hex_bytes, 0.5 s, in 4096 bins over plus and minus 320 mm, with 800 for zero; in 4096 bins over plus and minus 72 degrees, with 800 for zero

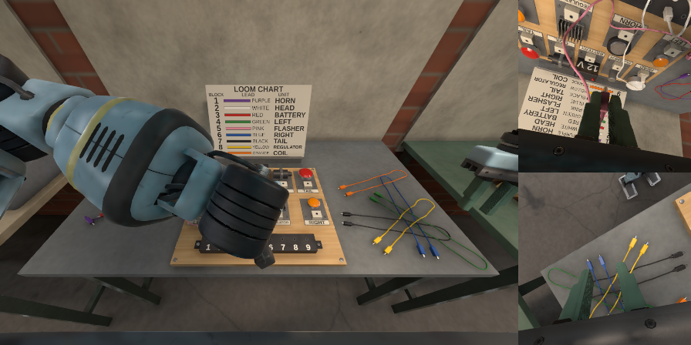R 466 310 213, -8 96 -28, -96 0 30, 30. L -27 301 237, -6 74 67, -99 1 -10, 11. Base. Head 0 45. Camera 544, 0 70 71, 100 0 0

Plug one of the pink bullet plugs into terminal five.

800800800800800800BB3A3B7759997EF85D7EFFFF800800800800800
